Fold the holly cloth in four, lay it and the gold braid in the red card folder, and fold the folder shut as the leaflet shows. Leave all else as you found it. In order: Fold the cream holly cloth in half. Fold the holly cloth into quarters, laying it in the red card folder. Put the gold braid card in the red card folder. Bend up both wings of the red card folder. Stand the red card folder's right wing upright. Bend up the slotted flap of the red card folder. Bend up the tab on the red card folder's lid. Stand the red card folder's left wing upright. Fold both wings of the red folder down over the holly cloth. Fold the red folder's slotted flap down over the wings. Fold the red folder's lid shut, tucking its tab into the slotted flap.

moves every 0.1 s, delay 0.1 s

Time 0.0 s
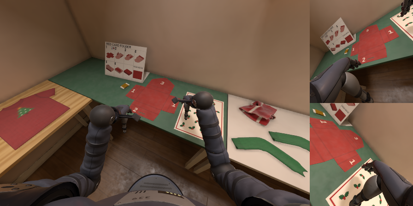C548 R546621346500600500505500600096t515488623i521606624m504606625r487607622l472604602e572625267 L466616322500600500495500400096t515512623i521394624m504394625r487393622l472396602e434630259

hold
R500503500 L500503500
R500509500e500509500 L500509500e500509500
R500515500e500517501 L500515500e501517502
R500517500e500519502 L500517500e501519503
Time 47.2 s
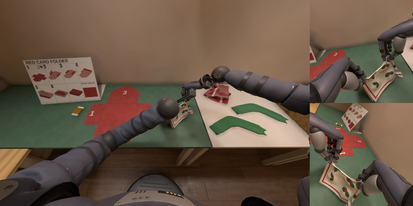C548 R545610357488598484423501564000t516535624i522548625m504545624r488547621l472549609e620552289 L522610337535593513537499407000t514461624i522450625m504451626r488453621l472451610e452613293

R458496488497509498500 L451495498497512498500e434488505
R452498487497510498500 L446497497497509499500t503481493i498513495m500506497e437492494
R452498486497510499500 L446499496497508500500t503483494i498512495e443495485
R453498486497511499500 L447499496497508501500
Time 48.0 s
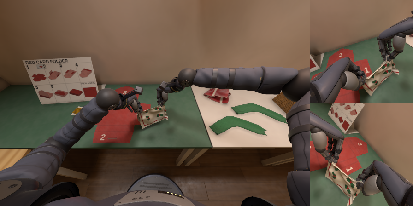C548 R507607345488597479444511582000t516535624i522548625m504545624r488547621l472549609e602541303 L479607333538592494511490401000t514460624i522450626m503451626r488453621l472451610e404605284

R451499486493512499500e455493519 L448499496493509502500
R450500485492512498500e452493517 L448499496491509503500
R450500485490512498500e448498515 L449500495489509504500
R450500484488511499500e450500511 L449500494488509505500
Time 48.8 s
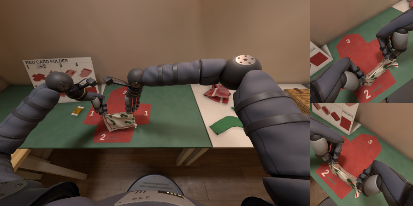C548 R464607331482588456475539588000t516535624i521548625m504545624r488547621l472549609e561540315 L434607328522589459489461409000t514461624i522451625m503451626r488453621l472451610e377585265

R481511512496504501500e479531501 L478510522496504503500t503481493i497512495
R493516522500502501500i497491496e489531499 L492516526501502502500t503478491i496513495m501507497
R499520525503501501500e493526499 L499520526503500502500t504475489i496515493m501507496
R501522526505500500500t501517493i497489495m500497497e494522498 L502523525505500501500t504472487i496517492m501508495
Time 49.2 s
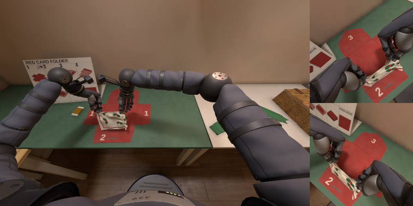C548 R456612336478585452479544587000t516534624i522547625m505544625r488547621l472549609e550553315 L426612336516587454486456411000t514460624i523451625m503451626r488453621l472451610e378585269

R501522527507500500500t502521492i498487494m500496497e495523497 L501522526507500500500t504476489i497516493m502508496
R501523526508500500500t501517494i499489495m500497498 L500522526508500500500t505473487i498518491m502509495
R501522525509500500500t502521492i499487494m500496498 L500522525509499500500t506470485i498520490
R500521525511500500500t502524490i498485493m500495497 L500522525510499500500t506467482i497522489m501511494
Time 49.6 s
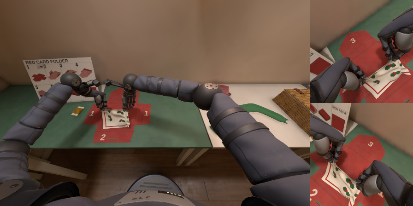C548 R456622348478589460479535591000t516534624i521547624m504545624r488547621l472549609e547562314 L426622348516591462486464408000t513459624i521450626m503450626r488453621l472451610e383590273

R500521524511500500500t502527488i497485493m501494497e494518496 L500521524511500500500i497522489
R500519522511500500500t503530486i496484492m501494497e494518496 L500519522512500501500
R500517520511500500500t504531485i497482491m501493496e496513496 L500517520512500501500t506469483
R500515519513500501500i497481490e497513497 L500515519512500500500
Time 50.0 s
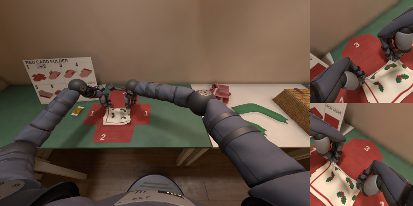C548 R456630359479594475479521595000t516535624i521547625m506545625r488547621l472549609e544569312 L426631358516596477486479403000t513458623i522450626m502451626r488453621l472451610e386594273

R501515519513500500500e498517495 L500515518513500500500
R501513516512500500500 L500512515513500500500t506472486i496520490m503509495
R500510512510500500500 L500510512510500500500t505477489i497517492m503508496
R500505506507500501500t503527487i497482491m502495496e501508498 L500505506506500500500t504484494i497513494m502506497
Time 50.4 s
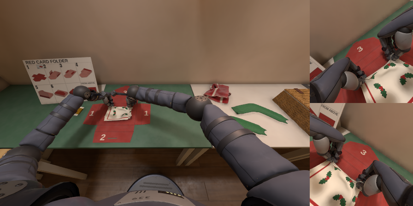C548 R456637367478597491478504598000t516536623i522548625m503543624r488547621l472549609e543574311 L425637366515599494486496401000t513458623i522450626m503451626r488453621l472451610e387598271

Rt501520492i497486494m501497498e501506499 Lt504486495i497512495m501506497
Rt501513496i498490496m501498499 L500500500i499513495m501506497
hold
hold
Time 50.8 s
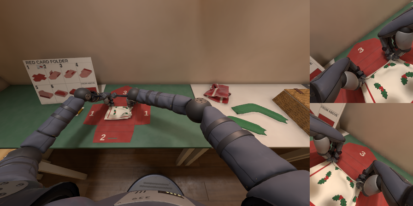C548 R456638368477597496479499598000t516535624i521548625m504544624r488547621l472549609e543577310 L425638368515599498486500401000t513459624i522449626m503450626r488453621l472451610e388599270

hold
R500499500t501511496i499493497m500500499r499502500l500502500 L501498500t502488495i497509496m500504497r499498501l499499500
R500498500t500503498i500504500m500510501r499508501l499507501 Lt502499499i498498500m500494499r499491501l499492501
R500497500t500493500i500516501m500517501r499520502l499517501 L500497500t501512500i499486500m500484499r499479502l499481500
R500497500t500490501i500520502m500519501r500515500l500519500 Lt502515501i500482501r500485500l501480499
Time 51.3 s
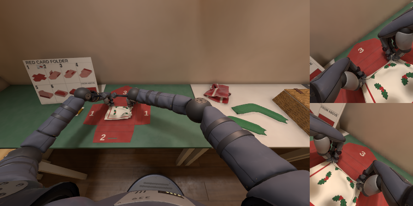C548 R456637368477597496479499598000t515534624i521548625m504547624r487550622l472552609e543576310 L426637368515599498486500401000t513460624i522450625m503449625r487450622l472448610e388599270

R500497500i500518500r501509499l501512499 L500497500t501515501i499483500m500487500r501492499
R500495500t500500501i500504499m500503500r501501499l501501499 L501495499t500501500i499497499m500499500r501501499l501500499
R500484499t500496500i500506499m500508500r500508500l501506500 L501484498t500505500i500494499m500494500r500493500l500496500
R501473497499500499500t500487500i500513500m500515500r500511500l501512500 L499473497500499500500t500512500i500487499m500487500r500489500l501490500
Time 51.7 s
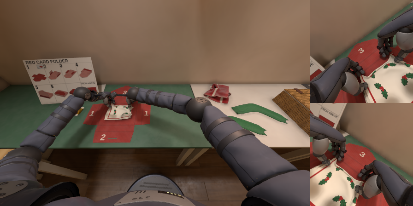C548 R456636368477597496478499598025t515526625i521567626m504565625r488565622l472568609e544576310 L426636368515599498486500401026t515474624i521433626m504433625r488435622l472430609e388599270

R504472492500498499500t500478500i500522500m500521500r500517500l500522499 L495470495501497500500t500522500i500478500m500478500r500482500l499479500
R507478487501494499500t500480500i500520500m500518500r500520500l500519498 L490475494500493500500t500520500i500480500m500482501r500479500l500481498
R510488486501489499500m500512500 L483486493500488501500m500488500r500485500
R512496487501486498500r500509499 L478494494500484502500t500506500r500491499
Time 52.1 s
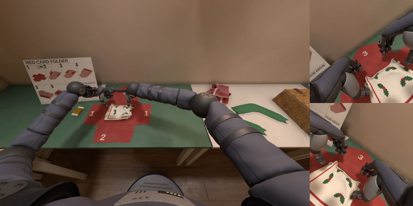C548 R457625365479598495475499597064t515507625i521587626m504586625r487583622l472589609e549571313 L423625366515599499491500400064t515492625i521413626m504414625r488416622l472410609e384595270

R512500488502484498500m500503500e523496502 L476499494500482502500l500497499
R512500489502483498500r500501500 L476499495500482502500
R512500489502483498500 L476499495500482502500
R512500489503484499500 L477499496500482502500
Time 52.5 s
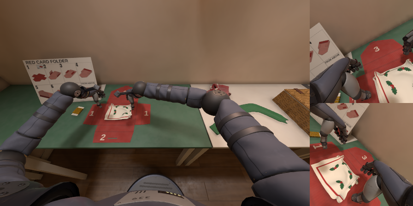C548 R462624360483598494454498589075t515502625i521592626m504592625r487592621l472593608e558570314 L413623363513599503517500401075t515498625i521408625m504409625r488408621l473408608e381593265

R513500490503484499500 L477500496499482502500
R513501491502483499500 L477500496499482502500
R512500491502483499500 L477500496499481502500
R512500490503484499500 L477500496499481502500
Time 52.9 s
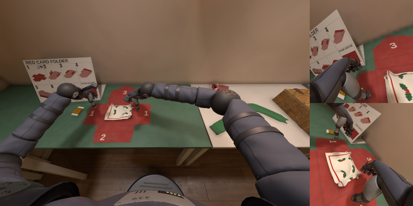C548 R468625356486599494433495574075t515502625i521592626m504592625r487592622l472593608e567569313 L403623362509599505542501409075t515498625i521408625m504409625r488408621l473407608e380593263

R512500491503484499500e515495499 L477500496499482502500
R512501490503483500500e516496498 L477499497499482502500
R512500491503483500500 L477499497499482502500
R513501491503484500500 L477500497498482502500
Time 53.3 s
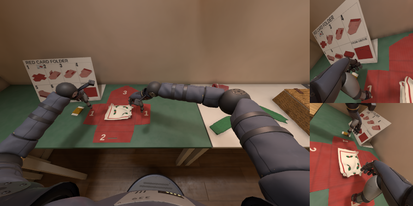C548 R473625352489599496417493556075t515502625i521592626m504592625r487592622l472593608e573568313 L393623360505600506566501425075t515498625i521408625m504409625r488408621l473407608e381594264

R513500491503484500500 L477500497498482502500
R513501491503483500500 L477500498498482502500
R513501491502483500500 L476500498499482502500
R513501491502483501500 L476500498499482501500
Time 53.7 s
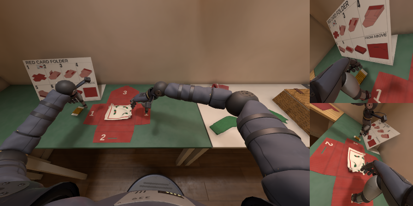C548 R479625348489599498406491533075t515502625i521592626m504592625r487592622l472593608e579569311 L383623359501600504584501445075t515498625i521408625m504409625r488408621l473407608e382594266

R513500491503483501500 L476500498498482501500
R512500491503483501500 L477499498498482501500
R511501492502486501500 L481500498498485501500
R509501494502489501500 L485500499499488501500
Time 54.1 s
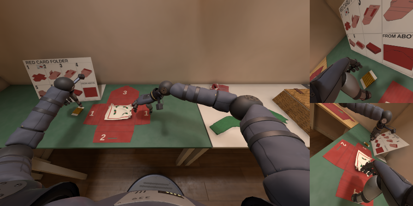C548 R484625344488599499401488509075t515502625i521592626m504592625r487592622l472593608e584572309 L372623357499600502595501469075t515498625i521408625m504409625r488408621l473407608e384594271

R505501497501494500500 L491500499499493501500
hold
hold
hold
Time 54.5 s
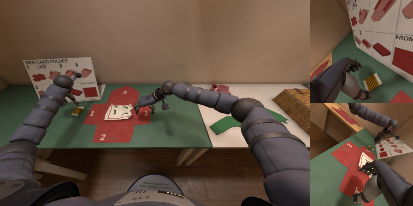C548 R486626343488599500401488499075t515502625i521592626m504592625r487592622l472593608e585574308 L368623357499600500598502480075t515498625i521408625m504409625r488408621l473407608e385594273

Rt500499500m500499500
Rt500496500i499504500m500486497r500493499l500499501
Rt500492500i497509500m501465482r500474492l502481503
Rt500489499i495512498m501459463r502455471l506454492
Rt500490499i496508498m502470455r503459451l507448466
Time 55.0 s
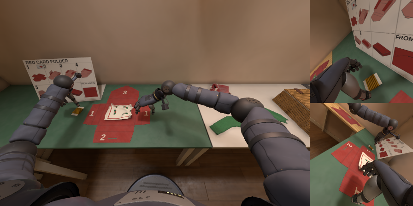C548 R486626343488599500401488499073t515497625i520597626m504574620r487581620l473588610e585574308 L368623357498600500598502480075t515498625i521408625m504409625r488408621l473407608e385594273

Rr503478457l503471453
Rr501495476l501493465
Rl499503486
Rr500500498l501500497
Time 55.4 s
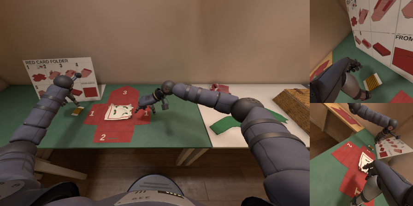C548 R486625343488599500401488499071t515488623i516605624m506544575r490540569l478538565e585574308 L368623357498600500598502480075t515498625i521408625m504409625r488408621l473407608e385594273

Rr500500499l501500498
Rr500500499
Rl500500498
Rl500500498
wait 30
R503502499t500511502i499495502 L500508500e499500498
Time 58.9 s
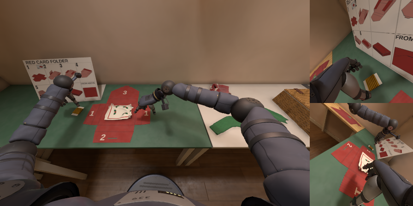C548 R486626343488599500401488499072t515488623i516605624m506544575r490540566l479539560e585574308 L368623357498600500598502480075t515498625i521408625m504409625r488408621l473407608e385594273

R505505499t500516501i499489502 L500517500e500503497
R508508500t500516497i500489501e506501498 L500525500e503507496
R510509500t500511492i500488496 L501529500e504509496
R512510500t501512484i500490491 L500529500
